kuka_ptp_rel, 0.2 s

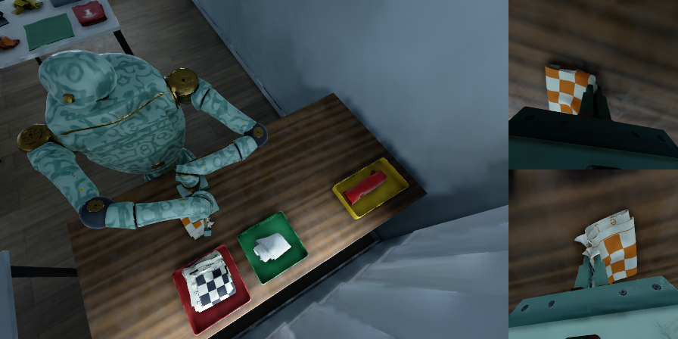R joints 99 -11 -110 66 -106 94 47, 458 83 58, -13 -9 -99, -1 -100 9, 7. L joints 78 35 -89 127 98 -105 125, 364 88 57, 3 -9 -100, -1 100 -9, 4. Torso joints 256. Base. Camera 760 150 1005, -36 21 -91, 50 87 0

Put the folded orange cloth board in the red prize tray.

R: PTP_REL {A1 0.09, A2 0.20, A3 0.09, A4 0.49, A5 -0.15, A6 -0.22, A7 0.32}
R: GRIP(4.6)
L: PTP_REL {A1 0.01, A2 -0.01, A3 -0.01, A4 0.03, A5 0.00, A6 -0.01, A7 0.05}
L: GRIP(0.0)
